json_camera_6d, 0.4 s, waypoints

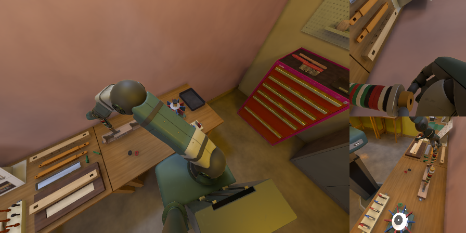R -495 -7 809, -12 -7 99, -98 16 -11, 14, tips 17 26 106, 17 67 108, 7 44 74. Base. Camera 978, 0 -54 -84
{"arm": {"position": [-0.495, -0.007, 0.809], "rotation": [0.149, 0.985, 0.084, -0.982, 0.158, -0.107], "gripper": 0.014, "thumb": [0.017, 0.026, 0.106], "index": [0.017, 0.067, 0.108], "middle": [0.007, 0.044, 0.074]}, "base": [0.000, 0.000, 0.000]}

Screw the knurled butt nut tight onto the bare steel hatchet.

{"arm": {"position": [-0.496, -0.009, 0.809], "rotation": [0.201, 0.945, 0.258, -0.957, 0.246, -0.155], "gripper": 0.011, "thumb": [0.017, 0.028, 0.105], "index": [0.018, 0.062, 0.106], "middle": [0.007, 0.044, 0.072]}, "base": [0.000, 0.000, 0.000]}
